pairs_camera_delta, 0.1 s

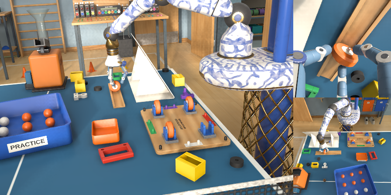R -161 -82 1584, 6 92 38, -98 12 -15, 45, tips 0 -30 147, 26 15 147, -26 15 147. Base. Camera 566, -5 -93 -37

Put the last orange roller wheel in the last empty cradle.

position x=+0 y=+0 z=+0 grip=-8 thumb thumb_x=+0 thumb_y=+0 thumb_z=+0 index index_x=-7 index_y=-4 index_z=+2 middle middle_x=+7 middle_y=-4 middle_z=+2 | base forward=+0 left=+0 turn_left=+0.0
